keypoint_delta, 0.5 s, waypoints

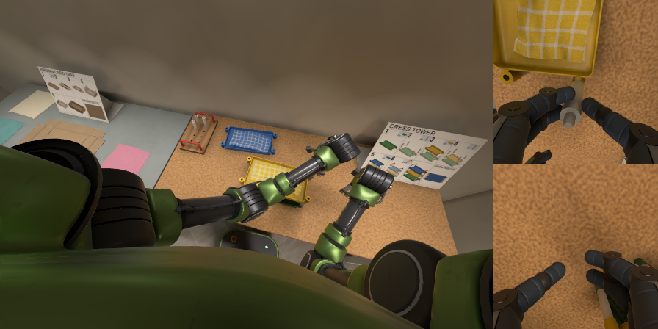R 453 707 246, 0 100 0, -74 0 -67, 21, tips 0 -20 145, 12 18 146, -12 18 147. L 313 666 328, -4 99 -10, 30 11 95, 11, tips 0 15 144, 12 -9 146, -12 -18 146. Base. Camera 870, 0 89 46, 100 0 0

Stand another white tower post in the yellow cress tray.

R499500500504500503498500497t500501500i500500500m500500500 L500500500509503525492497475t500513500i500482500m500491501 B500499500
